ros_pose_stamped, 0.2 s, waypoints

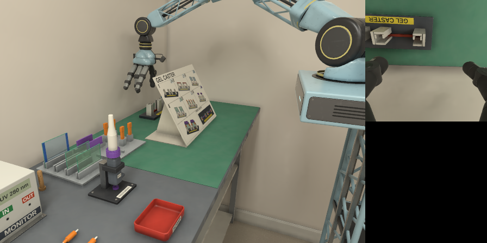R 848 -254 167, 1 2 -100, 7 100 2, 115, tips 0 -70 176, 30 124 157, 0 68 178, -30 124 157. Base. Camera 245 932 468, 30 -89 -34, -94 -33 3
pose: {position: {x: 0.8476, y: -0.2541, z: 0.1673}, orientation: {x: 0.033, y: 0.999, z: 0.009, w: 0.007}}
gripper: {position: 0.1147}
thumb: {thumb_x: 0.0000, thumb_y: -0.0703, thumb_z: 0.1759}
index: {index_x: 0.0303, index_y: 0.1242, index_z: 0.1573}
middle: {middle_x: 0.0000, middle_y: 0.0677, middle_z: 0.1778}
ring: {ring_x: -0.0303, ring_y: 0.1243, ring_z: 0.1568}
base: {forward: 0.0000, left: 0.0000, turn_left: 0.000}

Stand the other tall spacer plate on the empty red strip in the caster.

pose: {position: {x: 0.8531, y: -0.1944, z: 0.1651}, orientation: {x: 0.032, y: 0.999, z: 0.011, w: 0.006}}
gripper: {position: 0.1154}
thumb: {thumb_x: 0.0000, thumb_y: -0.0704, thumb_z: 0.1752}
index: {index_x: 0.0303, index_y: 0.1239, index_z: 0.1576}
middle: {middle_x: 0.0000, middle_y: 0.0674, middle_z: 0.1777}
ring: {ring_x: -0.0303, ring_y: 0.1244, ring_z: 0.1567}
